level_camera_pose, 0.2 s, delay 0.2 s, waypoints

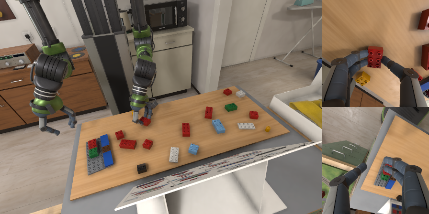R -418 426 419, 0 100 0, 71 0 71, 37, tips 0 -28 146, 12 26 146, -12 27 147. L -123 510 520, 1 100 2, -53 3 -85, 25, tips 0 20 144, 12 -22 146, -12 -22 146. Camera 547, -6 64 76, 100 9 0
R395606355500600500571500571037t500500500i500500500m500500500 L469628380501600502447503415025t500500500i500500500m500500500

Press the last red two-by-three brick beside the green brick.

R396606355500600500571500571037t500501499 L457620367502600502431503427011t500472486i500524491m500525490
